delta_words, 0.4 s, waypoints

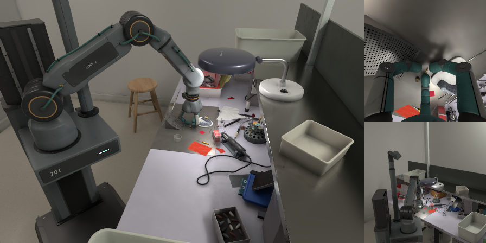R 48 664 959, 0 100 7, 100 0 -9, 17, tips 0 -16 132, 14 8 133, -14 8 132. Camera 664, 0 56 83, 100 0 0

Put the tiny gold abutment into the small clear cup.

R right 0 close 11t500506500i495496500m505496500
